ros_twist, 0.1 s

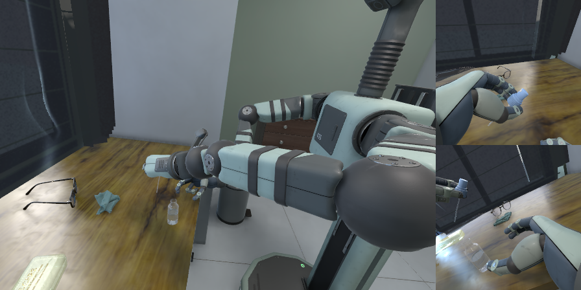R 535 86 56, 39 88 -26, 91 -41 0, 55, tips 13 5 105, 20 73 105, 5 73 105, -9 34 56. L 604 139 167, 19 -73 -66, -98 -20 -6, 17, tips 12 -24 105, 20 -54 105, 5 -54 105, -9 -36 47. Camera 434 624 464, 4 -92 -38, -99 -9 12

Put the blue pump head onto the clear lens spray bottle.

right_twist: {linear: {x: 0.001, y: 0.013, z: 0.003}, angular: {x: 0.00, y: 0.00, z: 0.00}}
right_gripper: {position: 0.056}
right_thumb: {thumb_x: 0.000, thumb_y: 0.000, thumb_z: 0.000}
right_index: {index_x: 0.000, index_y: 0.000, index_z: 0.000}
right_middle: {middle_x: 0.000, middle_y: 0.000, middle_z: 0.000}
right_ring: {ring_x: 0.000, ring_y: 0.000, ring_z: 0.000}
left_twist: {linear: {x: -0.074, y: 0.036, z: 0.033}, angular: {x: -0.81, y: -0.12, z: -0.02}}
left_gripper: {position: 0.002}
left_thumb: {thumb_x: 0.004, thumb_y: -0.006, thumb_z: -0.012}
left_index: {index_x: 0.000, index_y: 0.000, index_z: 0.000}
left_middle: {middle_x: 0.000, middle_y: 0.000, middle_z: 0.000}
left_ring: {ring_x: 0.000, ring_y: 0.000, ring_z: 0.000}
